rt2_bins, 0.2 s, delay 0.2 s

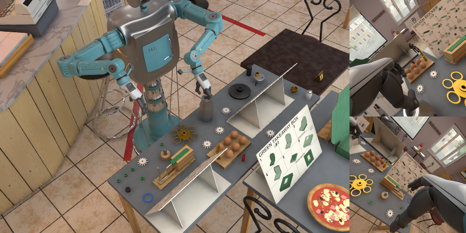R 450 -376 333, 0 0 -100, 100 1 0, 96, tips 15 -12 123, 21 106 124, 4 106 125. L 555 -33 231, 5 -8 -100, -100 -1 -5, 26, tips 16 -18 106, 16 -75 108, 6 -43 75. Base. Camera 1502 -917 1486, -55 40 -73, 64 76 -7

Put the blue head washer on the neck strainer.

0 128 128 128 128 128 128 0 128 128 128 128 128 128 128 128 128 128 128 128 128 128 128 185 128 128 128 128 128 128 128 128 128 156 96 114
